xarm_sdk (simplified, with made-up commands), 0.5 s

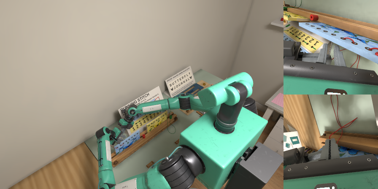R 655 174 140, 0 62 -79, -2 -79 -62, 3. L 618 181 141, 0 -62 -79, 0 79 -62, 18. Base. Camera -138 554 1279, 60 -45 -66, -63 -77 -5
right.set_servo_cartesian([655.3, 173.6, 139.5, -141.8, 0.7, -0.7])
right.set_gripper_position(20)
left.set_servo_cartesian([618.1, 181.4, 141.0, -141.8, -0.3, -179.9])
left.set_gripper_position(136)
base.move(0.0, 0.0, 0.0)

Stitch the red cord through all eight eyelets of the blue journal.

right.set_servo_cartesian([651.7, 174.7, 140.2, -141.8, 0.3, -0.2])
right.set_gripper_position(0)
left.set_servo_cartesian([610.1, 212.0, 180.2, -141.8, -0.2, -179.9])
base.move(0.1, 0.0, 0.0)
